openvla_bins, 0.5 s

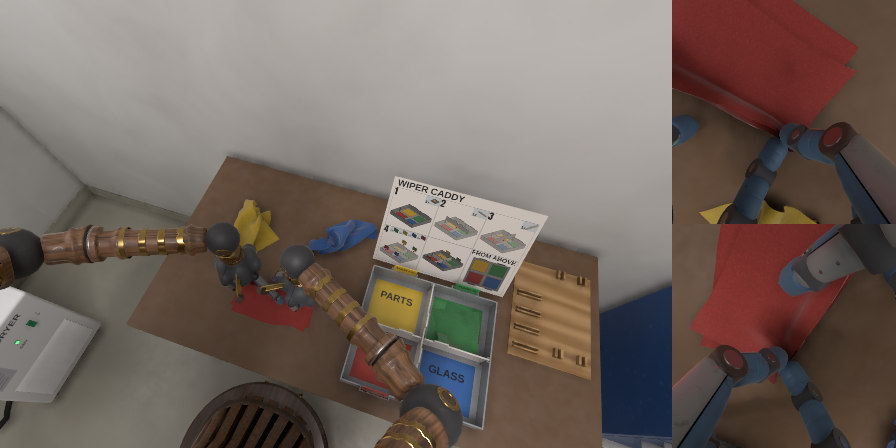R -91 224 1081, 0 48 88, 53 -74 41, 0, tips 0 -9 179, 115 0 177, 0 9 178, -124 0 174. L -277 171 1110, -1 48 88, -54 73 -41, 0, tips 0 8 179, 129 0 171, 0 -9 179, -121 0 176. Base. Camera 1090, 0 -48 -88

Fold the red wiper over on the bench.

130 123 138 128 128 128 0 128 128 128 128 128 128 128 128 128 128 128 128 130 124 137 128 128 128 0 128 128 128 128 128 128 128 128 128 128 128 128 128 128 128
